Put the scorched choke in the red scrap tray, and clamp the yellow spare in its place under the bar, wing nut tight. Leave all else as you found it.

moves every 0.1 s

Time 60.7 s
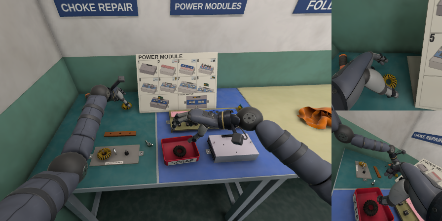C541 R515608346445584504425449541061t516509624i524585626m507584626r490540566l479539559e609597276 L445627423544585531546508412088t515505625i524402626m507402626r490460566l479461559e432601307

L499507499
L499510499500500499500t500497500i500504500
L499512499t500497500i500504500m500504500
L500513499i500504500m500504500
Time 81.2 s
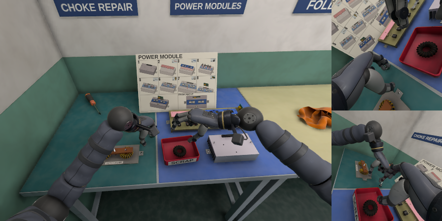C541 R515608346446584505425448541061t516509624i524585626m507584626r490540566l479539559e609597276 L482627356500600500456500410040t516480624i523425625m506425625r490460565l479461559e421619285

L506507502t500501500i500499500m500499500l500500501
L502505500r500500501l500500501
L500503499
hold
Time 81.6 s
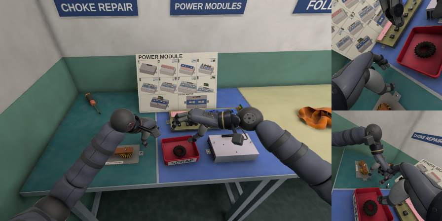C541 R515608346445584505425448541061t516509624i524585626m507584626r490540566l479539559e609597276 L483629356501600499455500411046t515483624i524423625m506423625r490460566l478461560e422620285

hold
R503500499 L500500506500501500500
R507499498 L501500514500502501500
R512497496 L502499524501504501500
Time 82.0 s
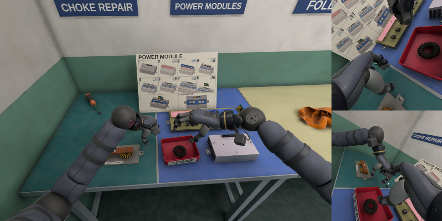C541 R517607345446584505425448541061t516509624i524585626m507584626r490540566l479539559e610597275 L484629360500600499453500412046t515484624i524423625m506423625r490460566l478461560e423618287

R517497495 L503500532501506500500
R519497495 L503500535500506500500
R518497496 L502499534500505500500
R513497496 L502499526501504500500
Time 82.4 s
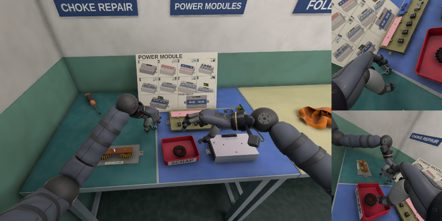C541 R525606343446584505425448541061t516509624i524585626m507584626r490540566l479539559e614595271 L485629375500600500446499416046t515484624i524423625m506423625r490460566l478461560e427612295

R509498497 L501500517501503500500
R504499498 L500500507
L500499502
L500500500
hold
Lt500495500i500504500m500504500
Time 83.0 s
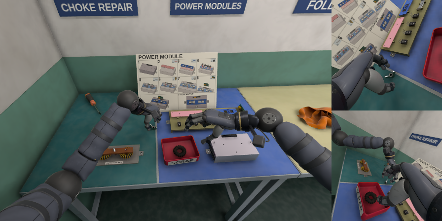C541 R527606343445584505425448541061t516509624i524585626m507584626r490540566l479539559e616595269 L485629378500600500444500417046t515484624i524423625m506423625r490460566l478461560e428610298

L500503502t500494500i500505500m500505500
L500506505500501500500i500505500m500505500
L500508506t500496500i500505500m500505500
L500510505t500496500i500505500m500505500
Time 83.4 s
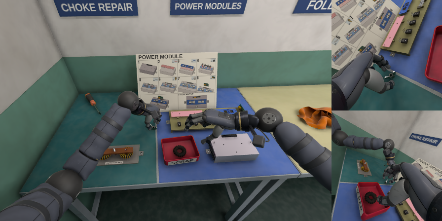C541 R527606343445584505425448541061t516509624i524585626m507584626r490540566l479539559e616595269 L485631379500600500443500418034t515478624i524429625m506429625r490460566l478461560e429610298

L500511503i500505500m500505500
L500511502t500496500i500505500m500505500
L500509501500501499500t500496500i500505500m500505500
L500507500t500496500i500506500m500505500
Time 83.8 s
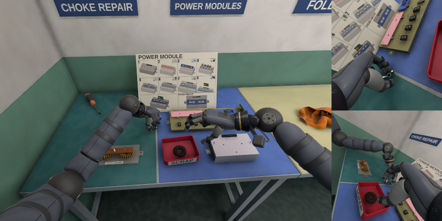C541 R527606343445584505425448541061t516509624i524585626m507584626r490540566l479539559e616595269 L485636381500600500443500418025t515474624i524434626m506434625r490460566l478461560e429611298

L500504500500500500500t500496500i500506500m500505500
Lt499495500i500506500m500505500
Li500506500m500505500
Lt500494500i500506500m500505500
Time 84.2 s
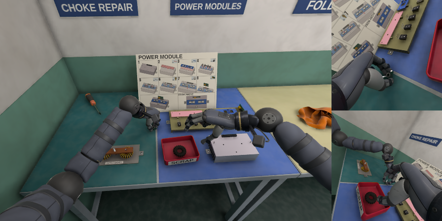C541 R527606343445584505425448541061t516509624i524585626m507584626r490540566l479539559e616595269 L485636381500600500443500418014t515471625i524442626m506441625r490460566l478461560e429611298

Lt500493499i500506499m500505500
Lt500492499i500506499m500505500
Lt500495499i500502500m500501500
Lt500489497i499503499m500502498r500500499l500500499
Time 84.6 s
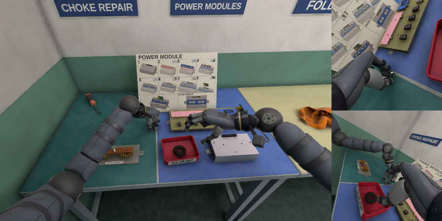C541 R527606343445584505425448541061t516509624i524585626m507584626r490540566l479539559e616595269 L485636381500600500443500418010t515470626i524447626m506445626r490460566l478461560e429611298

Lt501484495i498505498m500504497r500500497l501500497
Lt502481494i498507497m499507496
L500501500r500500497l501499497
L500499500i498507497r500500497l501499497
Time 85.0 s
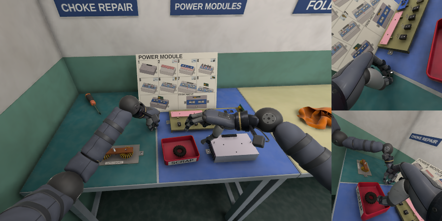C541 R527606343445584505425448541061t516509624i524585626m507584626r490540566l479539559e616595269 L485636381500600500443500418007t515468625i524447625m506445625r490460563l479461557e429611298

L500495500
L500488500t501486496m500507497r500500497l500500498
L499482499t501488497i499505498m500506498l500500498
L496478496r500499497l500500498
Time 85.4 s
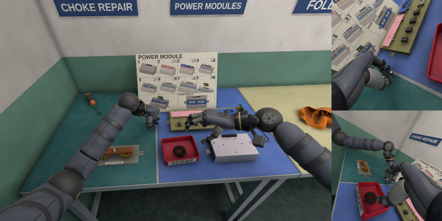C541 R527606343445584505425448541061t516509624i524585626m507584626r490540566l479539559e616595269 L485633380500600500443500418007t515468625i523447625m506445625r490460560l479460554e429610298

L492475493500499500500l500499498
L486476487500498500500m500506497r500499498
L480479480500498500500
L474486474500497500500
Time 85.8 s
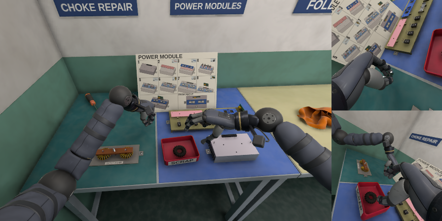C541 R527606343445584505425448541061t516509624i524585626m507584626r490540566l479539559e616595269 L479622375500600500445501417007t515468625i524447625m506444626r490459557l479459552e423609297

L471492471499497500500t501486496i498507498m500507497r499499499l500499499
L470497470499497500500t501484495i498508497m500508496
L469499469499497500500r500499499
L468501468499496500500r500499499
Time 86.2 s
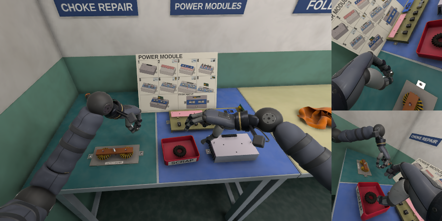C541 R527606343445584505425448541061t516509624i524585626m507584626r490540566l479539559e616595269 L466620362500600500449500414007t515468625i524447625m507444625r490458556l478458551e411613287

L469501469500496500500
L470503471500497500500
L473506473499498500500
L478507478499498500500
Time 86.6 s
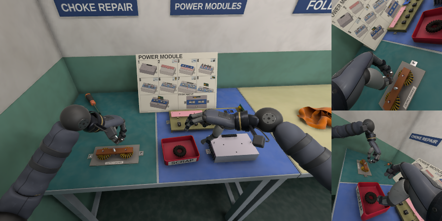C541 R527606343445584505425448541061t516509624i524585626m507584626r490540566l479539559e616595269 L453621349501600500453501412007t515468625i524448625m507444625r490457556l478458551e400615274

L484507484t501486496i499505498
L491507491500499501500t500488497m499506497
L496505496
Li498505498
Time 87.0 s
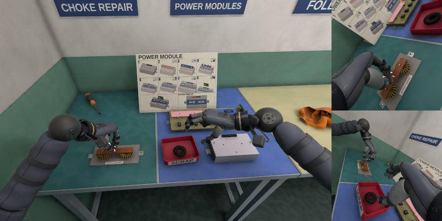C541 R527606343445584505425448541061t516509624i524585626m507584626r490540566l479539559e616595269 L448624344500600500455500411007t515468625i524448625m506444625r490457556l478458551e395615267

L500501500499500500500
hold
hold
L502500500
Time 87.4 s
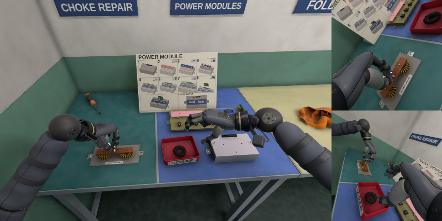C541 R527606343445584505425448541061t516509624i524585626m507584626r490540566l479539559e616595269 L448624344500600500455500411007t515468625i524447625m506444625r490457556l478458551e395615267

L503501501
L502502501
L501503501
hold
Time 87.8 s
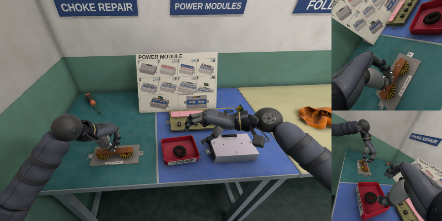C541 R527606343445584505425448541061t516509624i524585626m507584626r490540566l479539559e616595269 L449625344500600500455500411007t515468625i524447625m506444625r490457556l478458551e396615267

L499502500
L499502501
L500502501
L500502500
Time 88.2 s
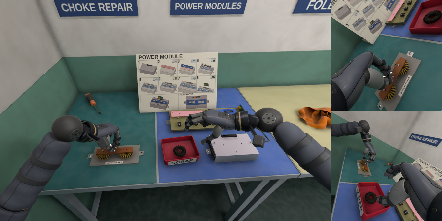C541 R527606343445584505425448541061t516509624i524585626m507584626r490540566l479539559e616595269 L449626345500600500455500411007t515468625i524447625m506445625r490457556l478458551e396616267

L500503500
L500504500
L500503500
L500501500t502486496m500507497
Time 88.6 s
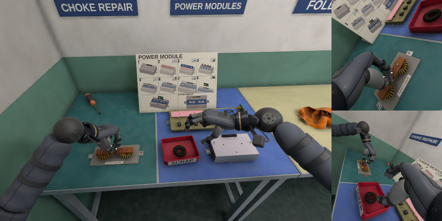C541 R527606343445584505425448541061t516509624i524585626m507584626r490540566l479539559e616595269 L449627345500600499455500411007t515468625i524447625m506445625r490457556l478458551e396616266

Lt502487496i499504498m500506497
hold
Lt501487496
Lt501490497i499503499m500504498
L500501500t500497500i500501500m500502500
Lt500501500i500499500m500499500
Lt500502500i500498500m500498500
L500499500t500503500i500497500m500497500
L500495500t500504500i500496500m500496500
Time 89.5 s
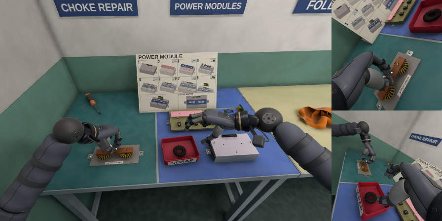C541 R527606343445584505425448541061t516509624i524585626m507584626r490540566l479539559e616595269 L449628345500600500455500411012t515471625i524445625m507443625r490457556l478458551e396616266

L500491500t500509499i500486500m500487500r500500503l501502502
L500485500t500506499i500486500r500501504l501503503
L500480500t500503499r500502507l500501504
L500482500r500501504l500501503
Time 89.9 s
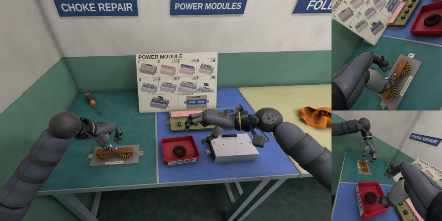C541 R527606343445584505425448541061t516509624i524585626m507584626r490540566l479539559e616595269 L449623345500600500455500411032t515478624i524432625m507431625r490458559l479461553e396614270

L500488500t500499500r500500504
L500494500r500500502l500500502
Lr500500502l501500502
Lr500500502
